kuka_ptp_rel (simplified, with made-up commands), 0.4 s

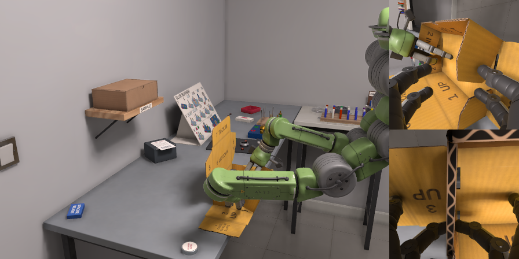R joints -14 -13 28 90 23 -98 -45, 521 -114 880, 42 -1 -91, 2 100 0, 126, tips 18 -78 146, 18 79 144, -18 6 138, -18 -7 138. L joints 17 -4 45 48 105 -129 -52, 496 108 939, 3 -87 -50, -2 50 -87, 61, tips 19 39 147, 18 -38 147, -18 -38 147, -18 38 146. Torso joints 790. Base. Camera 193 1173 1525, 38 -87 -31, -92 -40 -2

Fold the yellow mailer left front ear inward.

L: PTP_REL {A1 -5.39, A2 -6.15, A3 0.09, A4 5.83, A5 -4.03, A6 7.56, A7 -2.00}
L: GRIP(59.9)
